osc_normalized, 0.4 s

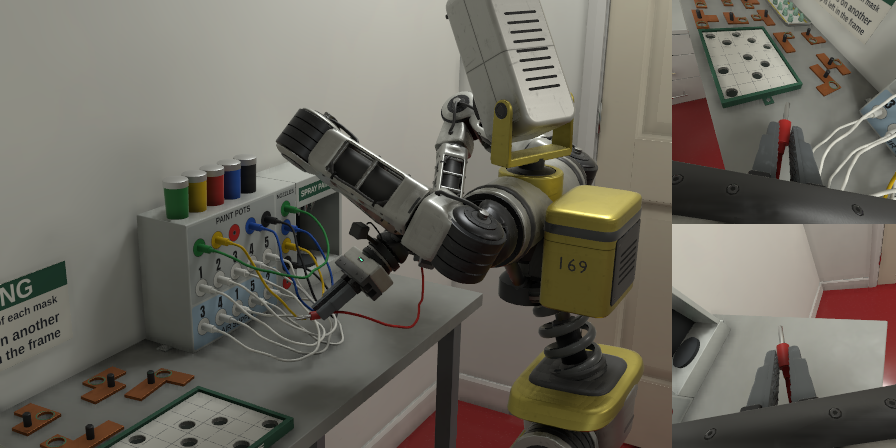R 362 -262 107, 53 -64 -56, -84 -47 -25, 12. L 344 156 144, 46 67 -58, 83 -56 1, 13. Base. Camera -439 1338 756, 51 -80 -31, -84 -54 0

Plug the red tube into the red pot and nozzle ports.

[0.181, 0.179, 0.050, 0.161, -0.202, 0.363, 0.99, 0.170, -0.152, 0.246, 0.005, -0.004, -0.389, 0.99, 0.000, 0.000, 0.000]
